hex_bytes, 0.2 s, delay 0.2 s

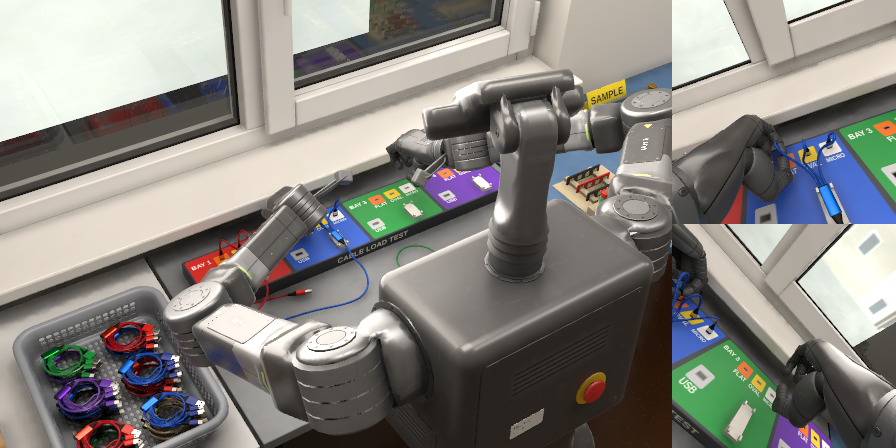R 140 1072 1351, -12 95 30, -65 -31 70, 5, tips 18 32 107, 18 62 108, 6 43 74, -10 40 66, -21 39 59. L -59 1121 1257, 23 93 30, 58 11 -81, 0, tips 17 -38 106, 19 -54 109, 6 -45 62, -10 -43 56, -22 -42 51. Base. Camera 1160, 0 67 75, 100 0 0

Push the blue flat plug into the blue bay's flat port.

807802801800800800F1B8008008008008008008008008008008008008008008007F380481C8027E4805FF5800800800800800800800800800800800800800800800800800800
